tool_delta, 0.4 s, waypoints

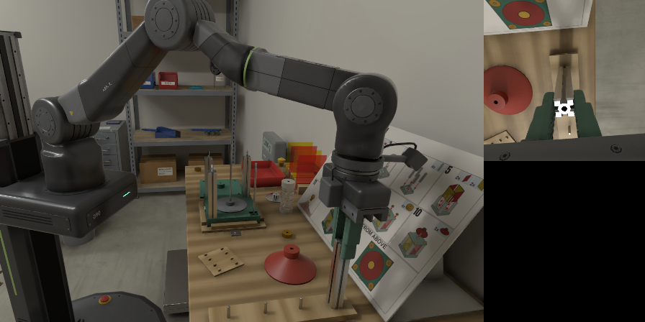R 167 278 415, 0 100 1, 19 1 -98, 20. Base. Camera 406, 1 32 95, 100 -3 0

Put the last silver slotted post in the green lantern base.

R497485401500500492491 B500500500
